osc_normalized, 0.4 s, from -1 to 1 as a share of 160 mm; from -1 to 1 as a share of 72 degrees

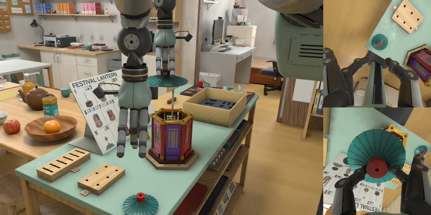R 504 -60 1119, -2 0 -100, -47 88 1, 39, tips 0 -30 145, 23 88 140, 0 27 146, -23 88 141. L 404 295 1022, 0 1 -100, 46 -89 -1, 37, tips 0 28 145, 23 -101 131, 0 -26 147, -23 -101 131. Base. Camera 78 792 1310, 43 -84 -33, -89 -46 1

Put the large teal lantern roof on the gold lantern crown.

[-0.271, 0.244, -0.017, 0.001, 0.014, 0.000, 0.62, 0.000, 0.000, 0.000, 0.000, 0.000, 0.000, 0.000, 0.000, 0.000, 0.000, 0.000, 0.000, -0.001, 0.002, 0.000, 0.000, 0.000, 0.000, 0.42, 0.000, 0.000, 0.000, 0.000, 0.000, 0.000, 0.000, 0.000, 0.000, 0.000, 0.000, 0.000, 0.000, 0.000, 0.000]
